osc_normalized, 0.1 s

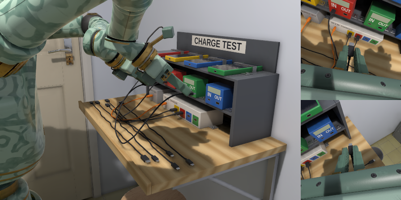R 491 -284 181, 71 -28 -64, -35 -94 1, 11. L 483 -60 157, 75 12 -65, 16 -99 0, 15. Base. Camera 101 -855 372, 43 85 -30, 89 -45 -1

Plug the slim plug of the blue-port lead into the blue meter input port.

[0.035, 0.006, -0.005, -0.002, 0.004, 0.160, 1.00, 0.053, -0.099, -0.048, -0.008, 0.011, -0.059, 1.00, 0.000, 0.000, 0.000]
